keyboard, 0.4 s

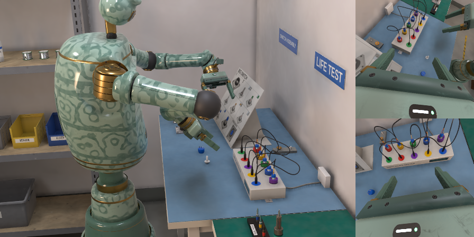R 102 728 1656, 70 70 10, 15 0 -99, 100. L 160 651 1953, 25 64 -73, -95 0 -32, 100. Base. Camera 898, -2 35 93, 100 4 0

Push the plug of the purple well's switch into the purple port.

esc
